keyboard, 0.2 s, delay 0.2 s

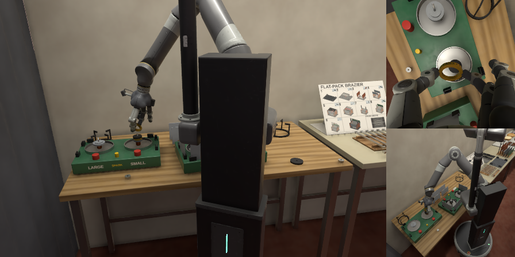R -288 474 1308, -27 96 8, 25 -1 97, 51, tips 0 -38 176, 30 95 176, 0 36 178, -30 103 173. Base. Camera 656, -1 36 93, 100 3 0

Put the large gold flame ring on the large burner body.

> a49 s2 k1 e1 l3 x15
